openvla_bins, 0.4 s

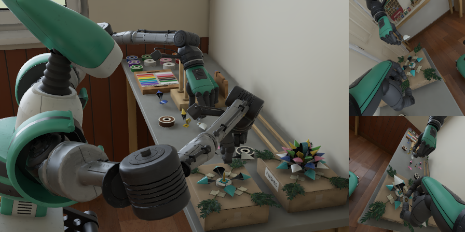R 122 102 1190, -1 90 44, -6 -44 90, 7, tips 17 31 107, 18 61 108, 7 44 68, -10 41 60, -22 40 55. L 67 0 1390, 4 92 40, -37 -36 86, 12, tips 18 -27 106, 17 -66 108, 7 -43 74, -10 -40 66, -22 -39 60. Base. Camera 774, 0 -91 -42

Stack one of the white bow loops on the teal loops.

136 141 190 128 130 129 0 128 129 128 128 127 127 128 128 126 127 128 127 128 129 126 99 72 172 127 70 103 32 128 128 128 128 128 128 128 128 128 128 128 128 128 128 128 128 128 128
